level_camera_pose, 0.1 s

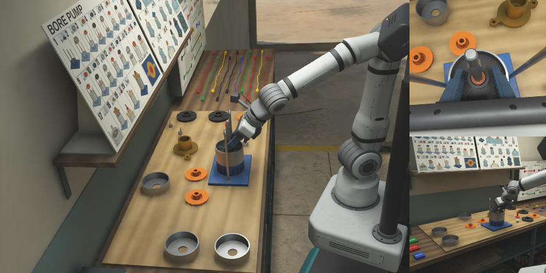R 13 755 1201, -62 77 16, 24 0 97, 42. Base. Camera 871, -4 51 86, 100 9 0
R503689550438577516524500597042 B500500500

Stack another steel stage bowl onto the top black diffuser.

R507685549438577516525500597042
